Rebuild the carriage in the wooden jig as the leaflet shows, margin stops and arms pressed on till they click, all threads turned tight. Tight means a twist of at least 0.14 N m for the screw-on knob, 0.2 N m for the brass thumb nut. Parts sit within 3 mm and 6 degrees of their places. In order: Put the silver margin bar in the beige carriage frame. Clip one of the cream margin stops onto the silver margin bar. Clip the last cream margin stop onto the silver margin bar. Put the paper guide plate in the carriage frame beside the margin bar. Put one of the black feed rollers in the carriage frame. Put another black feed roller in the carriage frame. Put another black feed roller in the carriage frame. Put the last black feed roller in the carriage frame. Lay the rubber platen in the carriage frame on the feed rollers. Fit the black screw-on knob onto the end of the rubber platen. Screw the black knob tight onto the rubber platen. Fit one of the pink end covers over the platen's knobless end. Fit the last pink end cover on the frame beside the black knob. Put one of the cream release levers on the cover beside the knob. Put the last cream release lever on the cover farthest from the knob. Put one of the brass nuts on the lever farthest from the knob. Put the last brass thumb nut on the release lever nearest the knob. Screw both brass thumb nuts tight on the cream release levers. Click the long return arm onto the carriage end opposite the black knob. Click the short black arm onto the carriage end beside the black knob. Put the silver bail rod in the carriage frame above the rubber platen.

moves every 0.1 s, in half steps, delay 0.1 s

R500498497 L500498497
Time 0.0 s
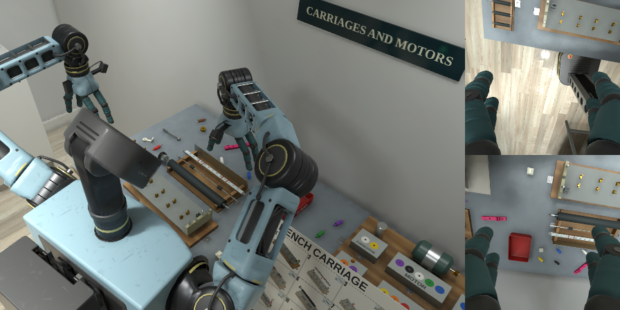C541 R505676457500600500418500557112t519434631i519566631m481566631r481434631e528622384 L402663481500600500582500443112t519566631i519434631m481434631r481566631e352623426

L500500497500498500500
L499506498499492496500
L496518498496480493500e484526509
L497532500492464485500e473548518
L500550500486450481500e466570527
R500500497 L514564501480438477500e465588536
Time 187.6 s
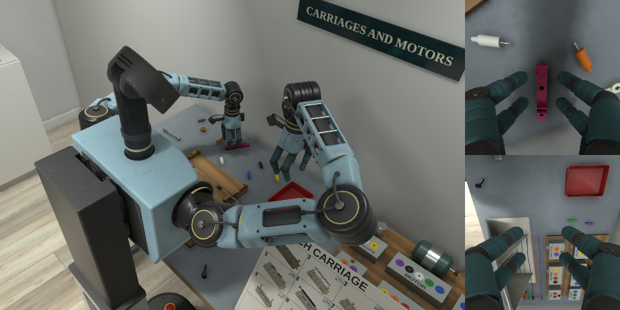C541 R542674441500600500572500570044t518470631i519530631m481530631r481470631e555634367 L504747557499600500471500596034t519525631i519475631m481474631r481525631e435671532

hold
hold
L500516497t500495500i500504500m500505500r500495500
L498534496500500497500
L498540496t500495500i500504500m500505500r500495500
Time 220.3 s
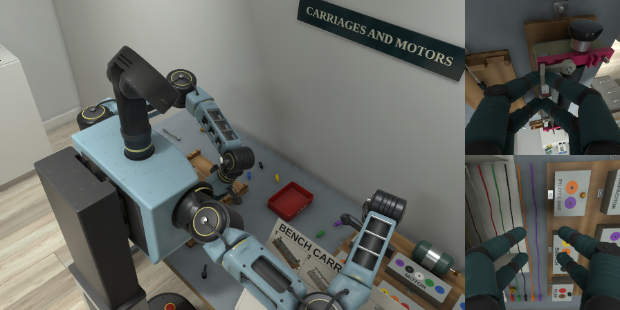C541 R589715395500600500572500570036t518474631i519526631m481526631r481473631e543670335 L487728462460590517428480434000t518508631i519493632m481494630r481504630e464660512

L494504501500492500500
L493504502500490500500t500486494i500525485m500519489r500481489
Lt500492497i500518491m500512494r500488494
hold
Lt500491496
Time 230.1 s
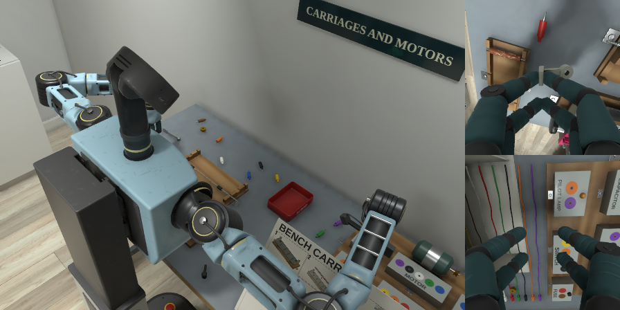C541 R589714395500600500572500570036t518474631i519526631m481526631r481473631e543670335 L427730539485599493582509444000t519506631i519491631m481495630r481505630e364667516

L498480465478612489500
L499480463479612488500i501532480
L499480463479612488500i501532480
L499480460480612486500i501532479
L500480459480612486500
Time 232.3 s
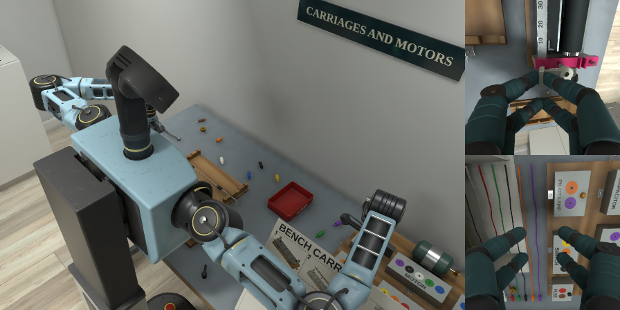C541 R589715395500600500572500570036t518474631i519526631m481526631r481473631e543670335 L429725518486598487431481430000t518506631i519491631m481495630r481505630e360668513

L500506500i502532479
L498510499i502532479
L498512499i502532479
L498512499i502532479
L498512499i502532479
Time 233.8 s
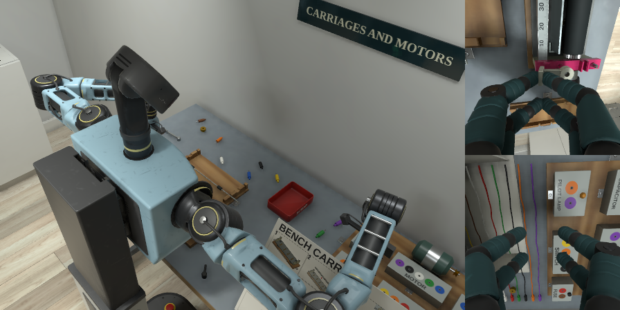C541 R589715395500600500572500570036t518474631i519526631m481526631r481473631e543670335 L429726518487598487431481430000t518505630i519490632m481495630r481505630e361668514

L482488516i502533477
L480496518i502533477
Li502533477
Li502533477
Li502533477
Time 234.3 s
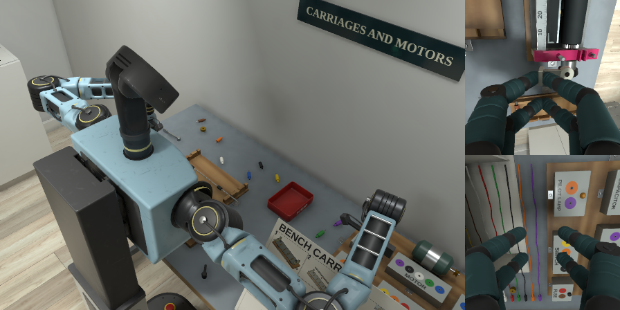C541 R588714395500600500572500570036t518474631i519526631m481526631r481473631e543670335 L426724521486598486431480430000t518505630i519490631m481495630r481505630e359668512

Li502533477
Li502533477
Li502533477
Li502533477
L501500496501498498500i502533477
L504500493501498496500i502533477
L506502489502496494500i502533477
L507502488504496493500i502533477
L506502487i502533477
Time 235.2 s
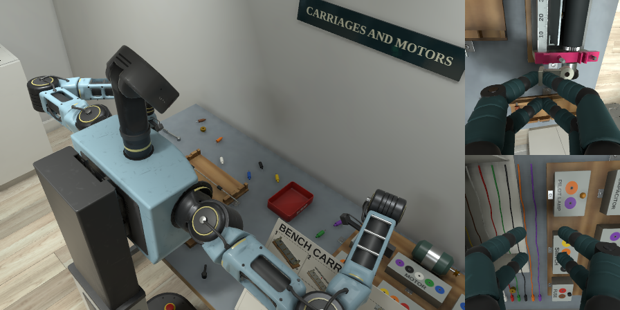C541 R589715395500600500572500570036t518474631i519526631m481526631r481473631e543670335 L427724520488598487431482430000t518505630i519490631m481495630r481505630e359668511

L506502487502498494500i502533477
L503502490501498496500t500482491i502533477
Li502533477
L498506499i502533477
L498508499t500481490i501533477
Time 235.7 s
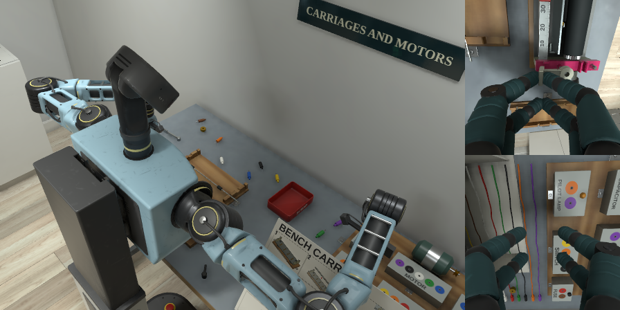C541 R589715395500600500572500570036t518474631i519526631m481526631r481473631e543670335 L429725518491599488432485428000t518506631i519491631m481495630r481505630e358668510

L498512499i501533478
L498512499i501533478
L497512500i501533478
L497512500i501533478
L498512499i501533478
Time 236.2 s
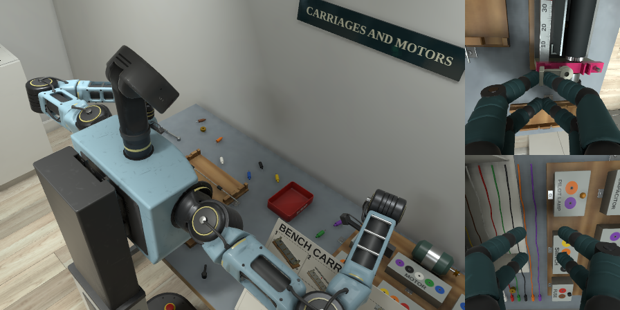C541 R589715395500600500572500570036t518474631i519526631m481526631r481473631e543670335 L429728518491599488432485428000t518506631i519491631m481495630r481505630e358668511

L498512499i501533478
L498512499i501533478
L498512499i501533478
L498512499i501533478
L498500499i501533478
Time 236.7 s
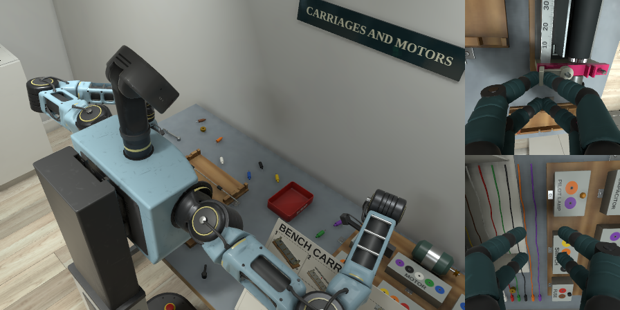C541 R589715395500600500572500570036t518474631i519526631m481526631r481473631e543670335 L429730518491599488432485428000t518506631i519491631m481495630r481505630e358668511

Li501533477
Li501533477
hold
hold
hold
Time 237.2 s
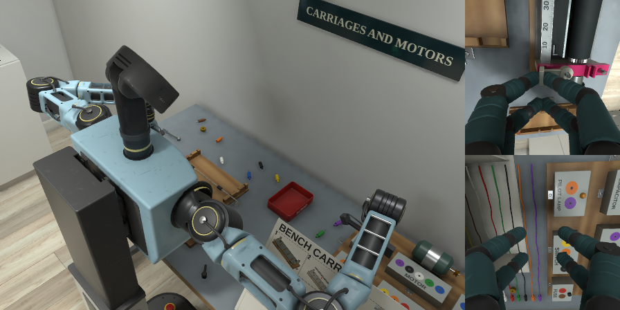C541 R589715395500600500572500570036t518474631i519526631m481526631r481473631e543670335 L429730518491599488432485428000t518506631i519491631m481495630r481505630e358668511

L496500499503494500500
L493500499504490498500
L493502499503490497500
L496502499501494498500
L501500498500508500500
L505500497500520500500
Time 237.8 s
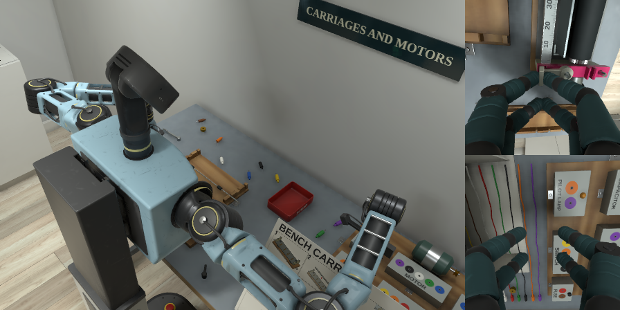C541 R589714395500600500572500570036t518474631i519526631m481526631r481473631e543670335 L428730518493599489436487425000t518506631i519491631m481495630r481505630e357668509

L505500497500520500500
hold
L497502500500498500500
L494504501500490500500
hold
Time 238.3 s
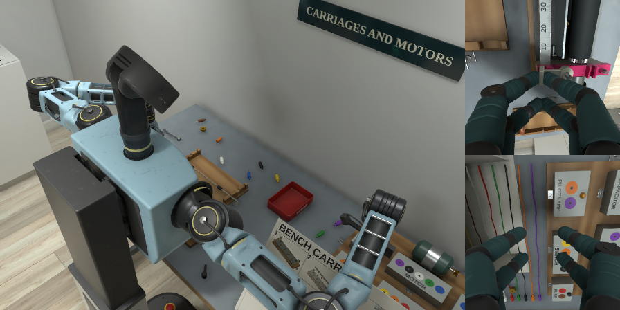C541 R589715395500600500572500570036t518474631i519526631m481526631r481473631e543670335 L429730518492599490430487430000t518506631i519491631m481495630r481505630e358668511

L496504499
hold
hold
hold
Lt500490495i501518490m500514492r500486492
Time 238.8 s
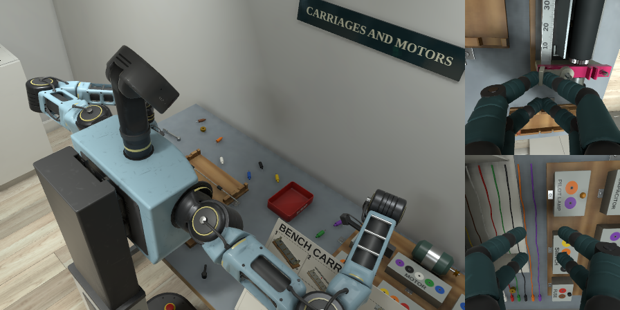C541 R589715395500600500572500570036t518474631i519526631m481526631r481473631e543670335 L429731518492599489432487428000t518506631i519491631m481495630r481505630e358668510

L497500500t500501500i500501500m500501500r500501500
L497498500t500502500i500498500m500498500r500502500
L498494499t500504500i500496500m500496500r500504500
L500480500t500509500i500493499m500492500r500507500
L502466504500496500500t501509500i500493499r500507500
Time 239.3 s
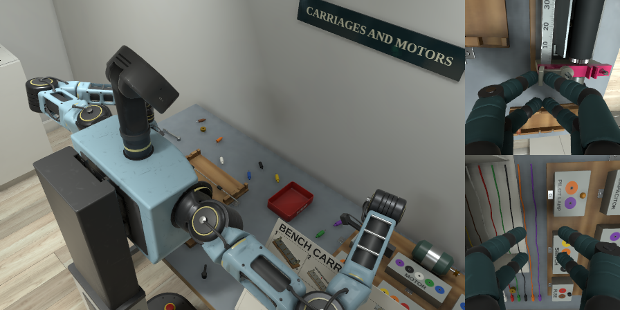C541 R589715395500600500572500570036t518474631i519526631m481526631r481473631e543670335 L429730518492599489432487428006t518509631i519487632m481492630r481508631e358668510

L513458519503474503500t501506500i500497499m500494500r500506500
L523462535506450502500m500497501
L536478550509426505500i500501500m500498501r500502500
L541496557509414505500t500499500i500501500
L543508558509406505500
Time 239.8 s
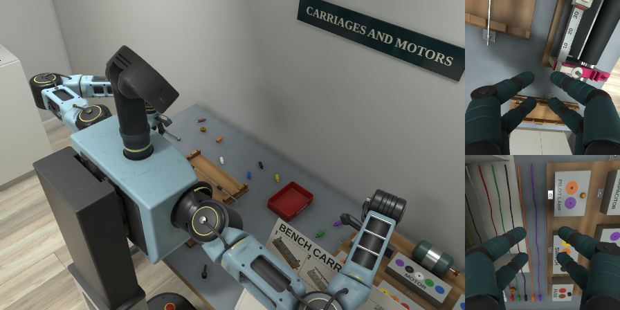C541 R589715395500600500572500570036t518474631i519526631m481526631r481473631e543670335 L433724524493599490456488411017t519517631i519483631m481485631r481515631e361667514

L543514555509404505500
L540514553510404503500
L538514552510404503500
L535514549509404502500
L533514548509404502500
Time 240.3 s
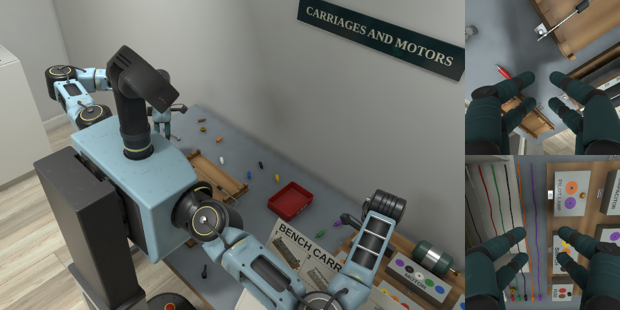C541 R589715395500600500572500570036t518474631i519526631m481526631r481473631e543670335 L442726536495600492524494403016t519516631i519484631m481484631r481516631e370664522

Re503500500 L533514545509404502500e535488523
L533512545509404502500
L533510545507404501500
L530510545506404499500
L531512544506404499500
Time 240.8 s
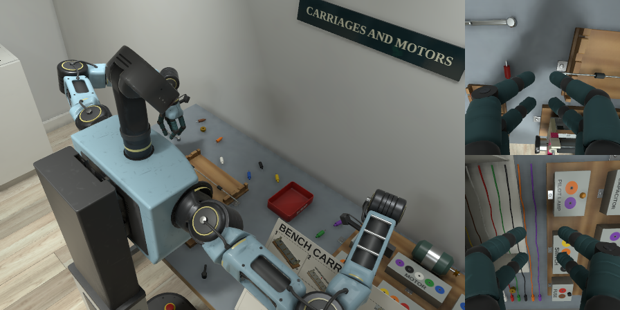C541 R589715395500600500572500570036t518474631i519526631m481526631r481473631e543670335 L449729546498600495581499441016t519516631i519484631m481484631r481516631e377662527

L531512544506404499500
L533512542504404501500
L531512544504404498500
L531512544504404498500
L531512544503404497500e540494514
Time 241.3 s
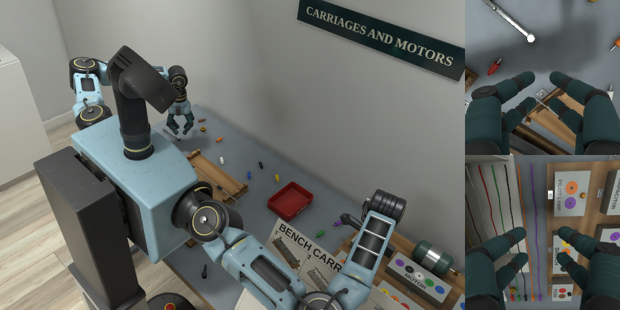C541 R589715395500600500572500570036t518474631i519526631m481526631r481473631e543670335 L457732555501600497600500507016t519516631i519484631m481484631r481516631e385662531

L531512544503404497500
L531512544503404497500
L533512545503404497500
L533512545501404496500
L536512547501404496500
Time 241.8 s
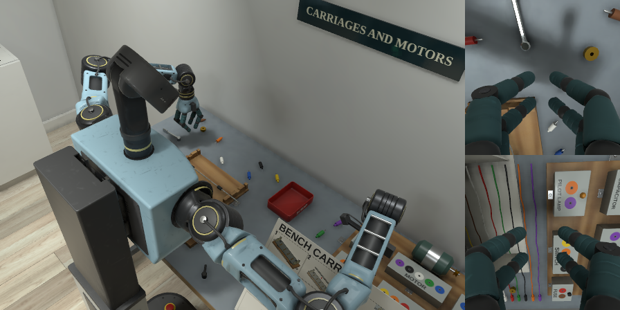C541 R589715395500600500572500570036t518474631i519526631m481526631r481473631e543670335 L464735565503600500572498570016t519516631i519484631m481484631r481516631e393661534

L535512549499404494500
L538514552499404494500
L538516554499404494500e562506506
L541518557499404494500e572508507
L543522558499406494500
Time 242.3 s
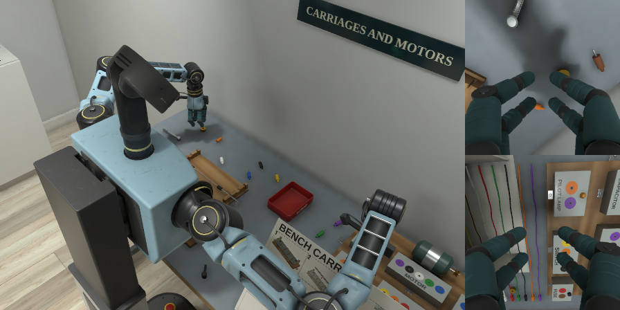C541 R589715395500600500572500570036t518474631i519526631m481526631r481473631e543670335 L473738577506600502503498600016t519516631i519484631m481484631r481516631e407663536

L540534553498416493500
L531542544499432494500
L518536528500456497500
L508520512501478498500
hold
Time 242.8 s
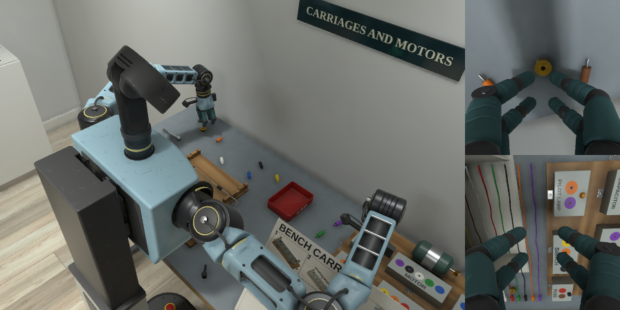C541 R589715395500600500572500570036t518474631i519526631m481526631r481473631e543670335 L479745586508600504459500591016t519516631i519484631m481484631r481516631e418667536

hold
hold
hold
Lt500511500i500490500m500489500r500511500
hold
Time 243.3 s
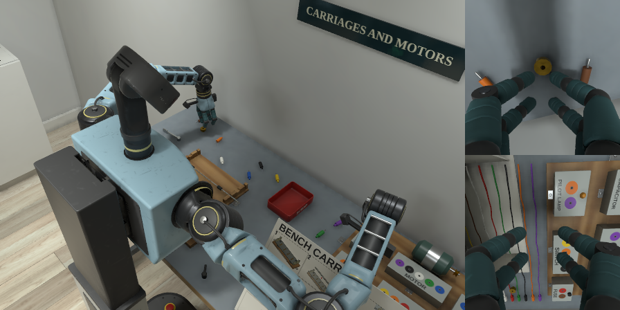C541 R589715395500600500572500570036t518474631i519526631m481526631r481473631e543670335 L479745586508600504458499591016t519516631i519483631m481484631r481516631e419668536

hold
Li500496500
hold
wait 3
L496518499498504499500t500495500i500505500m500505500r500496500
L496536499498508499500
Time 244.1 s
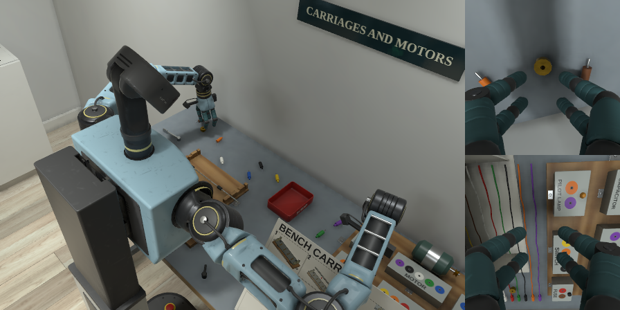C541 R589715395500600500572500570036t518474631i519526631m481526631r481473631e543670335 L479745586508600504458499591036t519527631i519474631m481473631r481526631e419668536

L496544499t500495500m500505500r500496500
L498536499t500495500i500504500m500505500r500496500
L498520499t500495500i500504500m500505500r500496500
Lt500495500i500504500m500505500r500496500
Lt500498500i500504500m500505500r500496500
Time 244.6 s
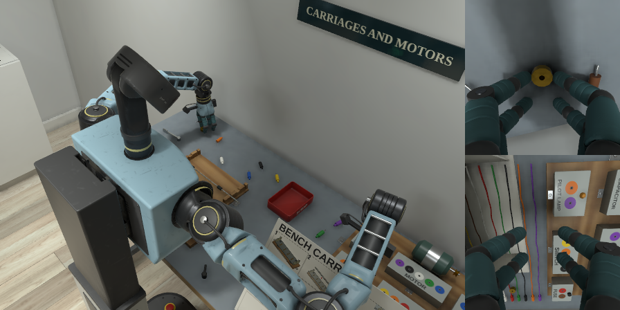C541 R589715395500600500572500570036t518474631i519526631m481526631r481473631e543670335 L479752586508600503461500592023t519519631i519480631m481480631r481521631e421672535

Lt500501500i500499500m500505500r500496500
L498500499m500505500r500496501
Lm500505500r500496501
Lm500505500r500495500
Lm500505500r500494500
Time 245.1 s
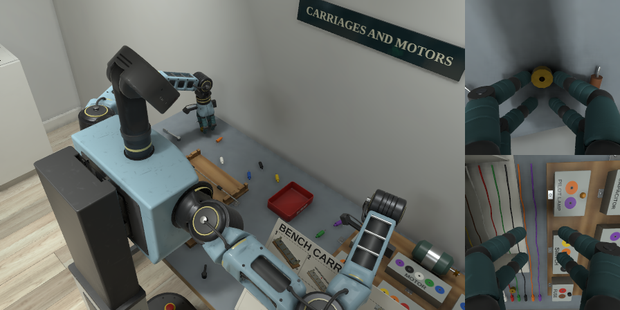C541 R589715395500600500572500570036t518474631i519526631m481526631r481473631e543670335 L479753586508600503461500592023t519519631i519479631m481487631r481515631e421672535

Lm500505500r500494500
Lm500505500r500495500
Lm500504500r500494500
L498500499t500497499i500504499m500503498r500496498
Lt500492498i500512497m500510495r500489495
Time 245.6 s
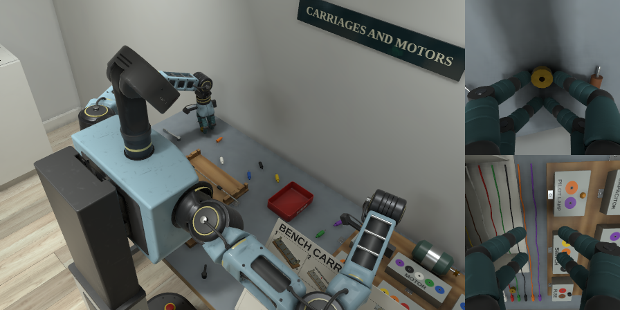C541 R589715395500600500572500570036t518474631i519526631m481526631r481473631e543670335 L479753586508600503461500592022t519518631i519480631m481494631r481507631e421672535

Lt500495500i500505500m500502500r500497500
Lt500497499i500505498m500507497r500493497
L497498497t500492497i500513495m500514493r500486493
L496486499t500488495i500520492m500520489r500480489
L497472495500502500500
L499456473500506500500m500520489
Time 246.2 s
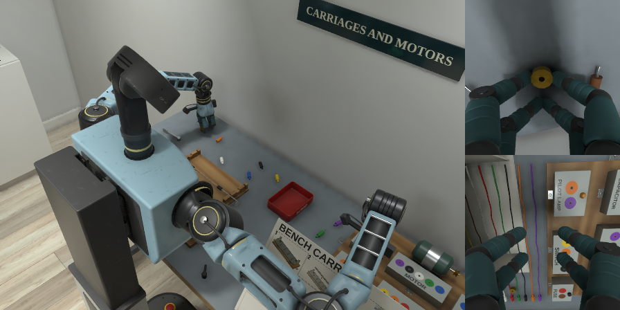C541 R589715395500600500572500570036t518474631i519526631m481526631r481473631e543670335 L479751586508600504461500592019t519516631i519482631m481495631r481506631e420671535

L501452444500510500500
L504450410500516500500
L504454387499520502500
L506458373497526500500
L505462367497528500500
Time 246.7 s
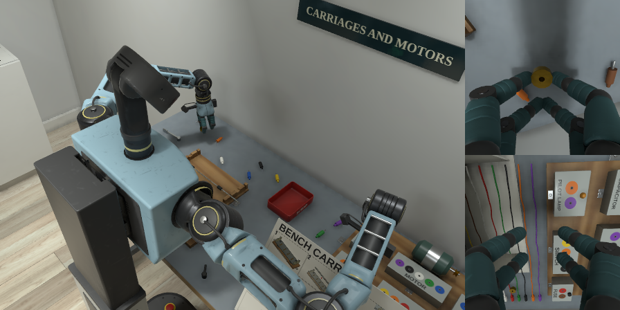C541 R589715395500600500572500570036t518474631i519526631m481526631r481473631e543670335 L480741568508600503472499596018t519516631i519482631m481495631r481506631e409664536

L506464366497530500500e467472496
L506464366499530502500
L506464366499532502500
L506464366497532500500
L506464366497530500500
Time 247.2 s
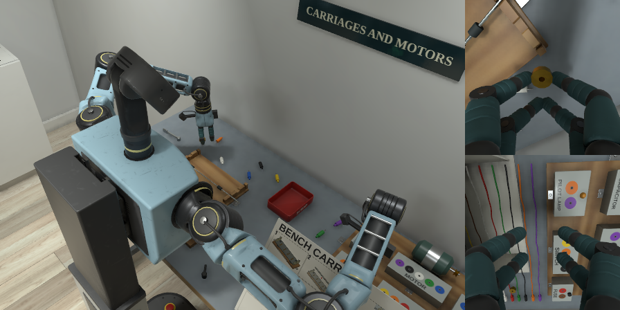C541 R589715395500600500572500570036t518474631i519526631m481526631r481473631e543670335 L482734541508600501494499600018t519516631i519482631m481495631r481506631e403659535

L506466366497530500500
L506464366497528500500
L505466367498526499500
L505468380498522499500
L502474399497516500500
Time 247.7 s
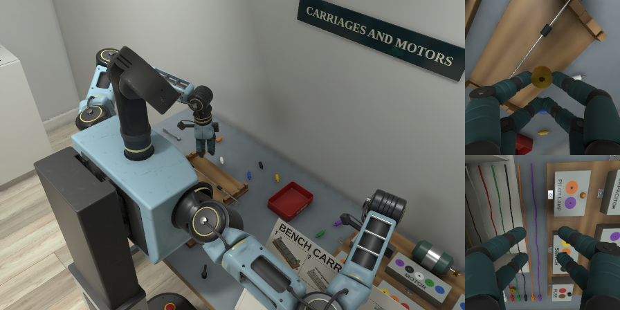C541 R589715395500600500572500570036t518474631i519526631m481526631r481473631e543670335 L483728516509600500511499599018t519516631i519482631m481495631r481506631e406656535

L502482434497510500500
L499490466
hold
hold
hold
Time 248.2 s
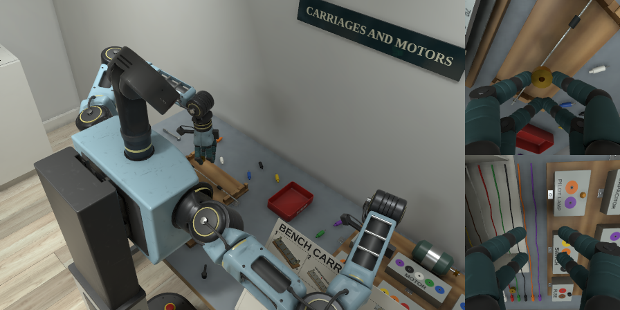C541 R589715395500600500572500570036t518474631i519526631m481526631r481473631e543670335 L484725505509600498517500599018t519516631i519482631m481495631r481506631e410655535

hold
B500496500
B499485500
B498472500
B497465500
B498469500
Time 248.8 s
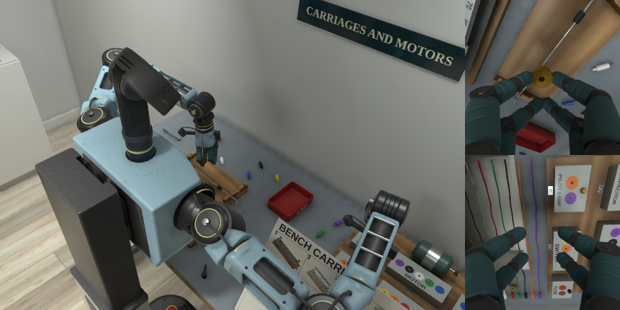C541 R591714392500600499572500570036t518474631i519526631m481526631r481473631e546670331 L487725502509600497517501599018t519516631i519482631m481495631r481506631e413655531

B499483500
hold
hold
hold
hold
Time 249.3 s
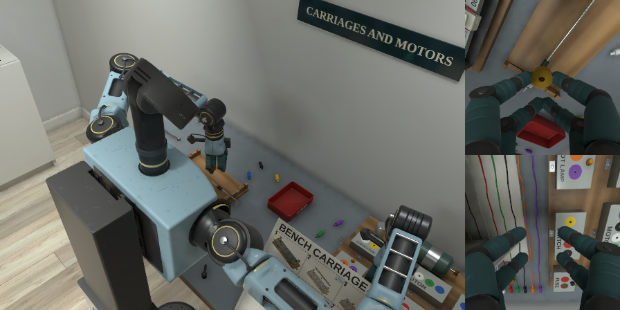C541 R597714385500600500572500570036t518474631i519526631m481526631r481473631e552670325 L493725495509600498517501599018t519516631i519482631m481495631r481506631e418655525

hold
hold
hold
hold
R495464503
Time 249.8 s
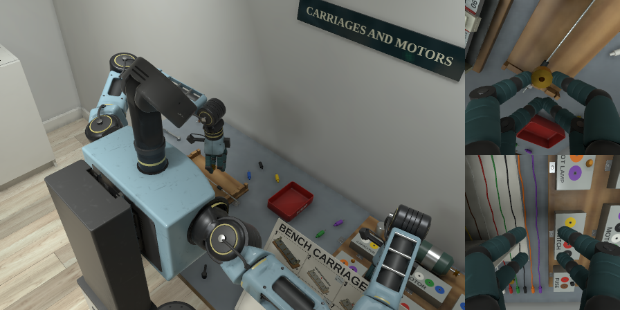C541 R598715385500600500572500570036t518474631i519526631m481526631r481473631e552670325 L493725495509600498517500599018t519516631i519482631m481495631r481506631e419655525

R497432500500502500500
R498396496500518500500
R498382493500534500500
R499400489499540502500
R501428486499534502500
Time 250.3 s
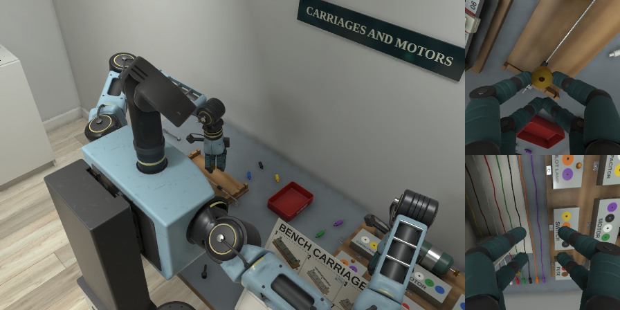C541 R598701385500600500577500564036t518474631i519526631m481526631r481473631e553668326 L493725495509600498517500599018t519516631i519482631m481495631r481506631e419655525

R502454481500528503500
R505464478500524500500
R503468477500524500500
R503468477500522500500e497484497 Le498500499
R503468474499524502500e494474495 Le498500499
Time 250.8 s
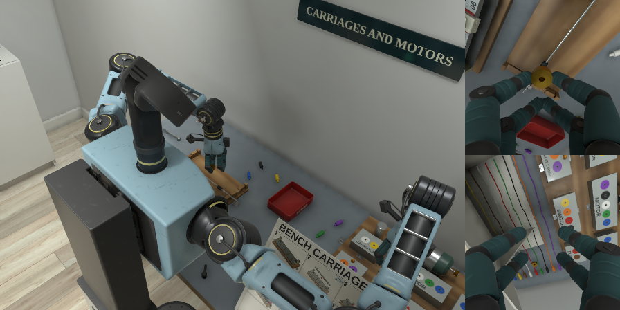C541 R599689381499600500589501546036t518474631i519526631m481526631r481473631e554666327 L493725495509600498517500599018t519516631i519482631m481495631r481506631e419655525

R509470458499536502500e486468486 Le498500499
R515472437499550502500e478470479 Le501500498
R521476414499564502500e469472475
R526480395499576502500e467474473
R529486382497586503500e465470474
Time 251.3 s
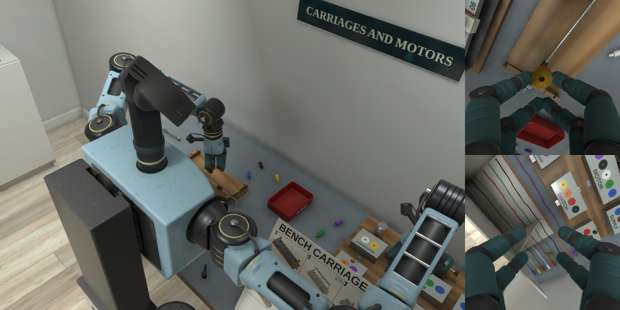C541 R601684371498600501598502518036t518474631i519526631m481526631r481473631e551660324 L493725495509600498517501599018t519516631i519482631m481495631r481506631e419655525

R530490378497594503500e461456476
R530494378495596503500e461444481
R532492379495596503500e468434492
R530494380493596502500e477430502
R532502379493596502500e483428512
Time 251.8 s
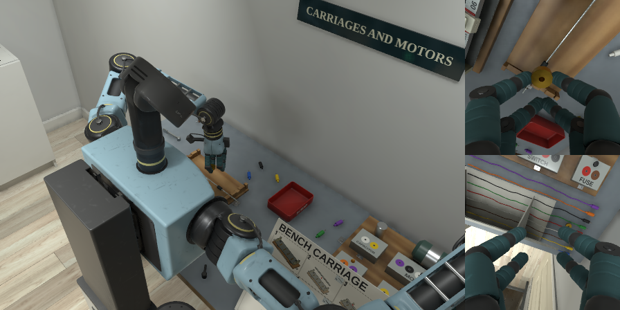C541 R608682346495600502589505454036t518474631i519526631m481526631r481473631e543651319 L493725495509600498517500599018t519516631i519482631m481495631r481506631e419655525

R531516383493596502500e496446517
R528546393494596501500
R521578414493596502500
R513608443493592502500
R505626468492588504500
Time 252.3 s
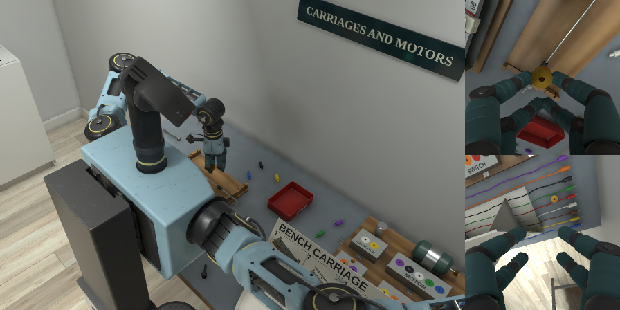C541 R615688323493600503538505408036t518474631i519526631m481526631r481473631e543643322 L493725495509600498517500599018t519516631i519482631m481495631r481506631e419655525

R500636487493580502500
R498638496493572502500
R496636499494554501500
R496636499496536502500
R496636499497518500500
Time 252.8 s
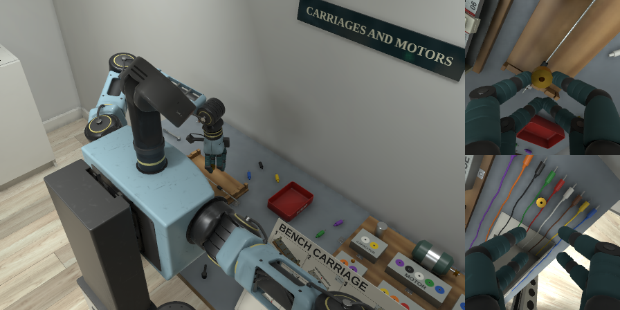C541 R616715319492600502483501402036t518474631i519526631m481526631r481473631e545648321 L493725495509600498517500599018t519516631i519482631m481495631r481506631e419655525

R497630500
R497616500
R497592500
R497556500
R497524500
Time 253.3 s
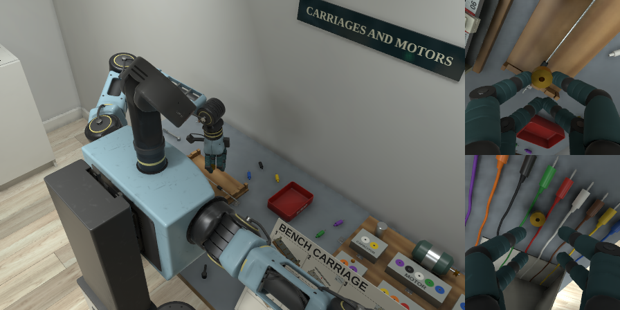C541 R616742319491600502475500403036t518474631i519526631m481526631r481473631e551657324 L493725495509600498517500599018t519516631i519482631m481495631r481506631e419655525

hold
hold
hold
R496518507501508498500t500504500i500496500m500495500r500505500 L496486527
R496536515501514498500 L493470556500500503500
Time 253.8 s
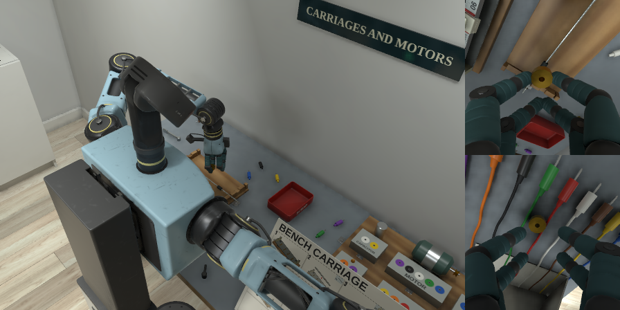C541 R616745319492600502475500403036t518474631i519526631m481526631r481473631e551658325 L493725495509600498517500599018t519516631i519482631m481495631r481506631e418655525

R495542516501514498500t500504500i500496500m500495500r500505500 L490454588
R494532511t500504500i500496500m500495500r500505500 L489446605501500506500
R497518503t500504500i500496500m500495500r500505500 L489440615
Rt500504500i500496500m500495500r500505500 L488438619502500507500
Rt500504500i500496500m500495500r500505500 L488438619502500507500
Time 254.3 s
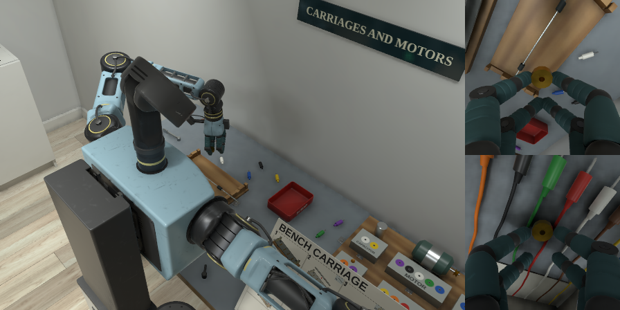C541 R616752321492600503468500405023t518480631i519520631m481518631r481481631e553661326 L491715514506600498517501599018t519516631i519482631m481495631r481506631e412653525

Rt500502500i500501500m500495500r500505500 L489438620504500508500
R497498500t500499500m500495500r500505500 L489438620
Rm500495500r500505500 L489440618503500505500
Rm500495500r500505500 L488444606503500505500e523480498
Rm500495500r500505500 L491452590e525480497
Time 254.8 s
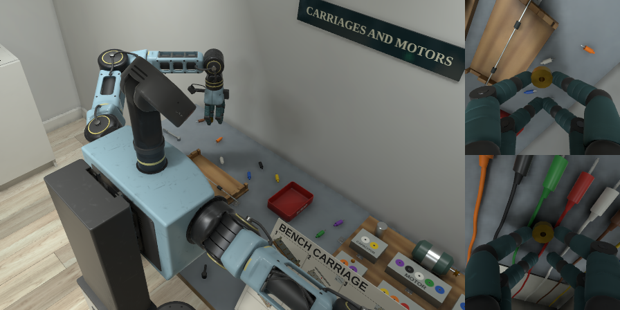C541 R616752321492600503468500405024t518481631i519521631m481512631r481487631e553661326 L490703537502600498517501599018t519516631i519482631m481495631r481506631e413651524

Rm500495500r500505500 L492468558
Rm500495500r500505500
Rt500503499i500496499m500496498r500504498
Rt500508498i500488497m500490495r500510495
Rt500504501i500496501m500497500r500503500 L497500500
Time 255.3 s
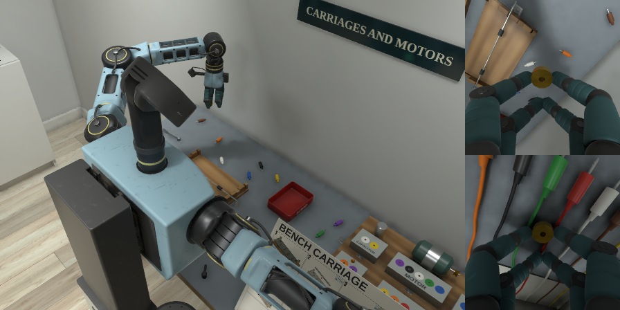C541 R616752321492600503468500405023t518481631i519520631m481507631r481493631e553661326 L489697549500600499517501599018t519516631i519482631m481495631r481506631e416649524

Rt500502500i500496499m500494498r500506498
R497500500t500507497i500488496m500487494r500513494
R497498500t500512495i500481492m500480489r500520489
R497488500t500511495m500481489
R497470500t500512495i500481492m500480489r500520489
